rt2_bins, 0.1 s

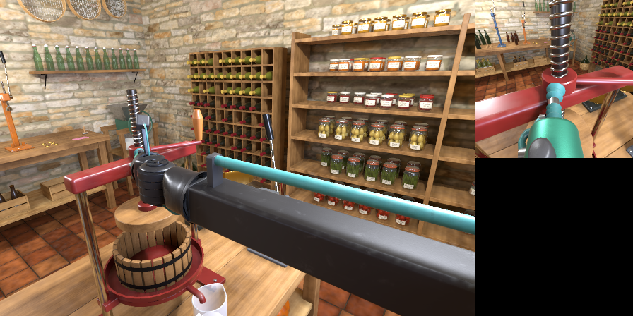R 987 869 1219, 93 37 1, 35 -91 23, 0. Camera 355 717 1403, 94 -12 -32, -14 -99 -2

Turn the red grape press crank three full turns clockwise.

0 126 126 128 129 127 130 255
